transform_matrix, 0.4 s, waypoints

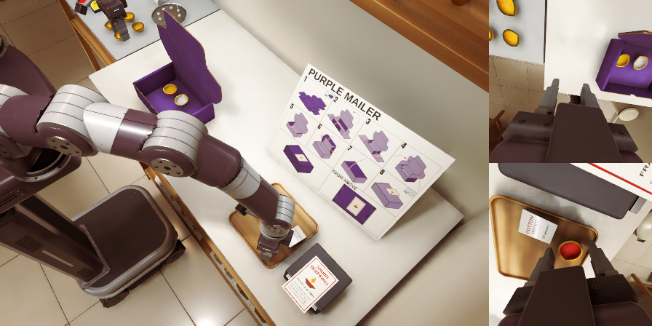R 377 -571 33, -1 1 -100, -87 -50 0, 67. L 416 227 178, 0 0 -100, 0 -100 0, 44. Base. Camera 167 -734 917, 30 39 -87, 78 -62 -1
right matrix: 0.500 -0.866 -0.009 0.377 -0.866 -0.500 0.012 -0.571 -0.015 0.002 -1.000 0.033; gripper: 0.067
left matrix: 1.000 0.001 0.001 0.416 0.001 -1.000 -0.002 0.227 0.001 0.002 -1.000 0.178; gripper: 0.044
base: 0.000 0.000 0.000

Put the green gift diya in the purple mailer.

right matrix: 0.505 -0.863 -0.011 0.377 -0.863 -0.505 0.004 -0.571 -0.009 0.007 -1.000 0.026
left matrix: 1.000 0.004 0.005 0.416 0.004 -1.000 -0.005 0.227 0.005 0.005 -1.000 0.178
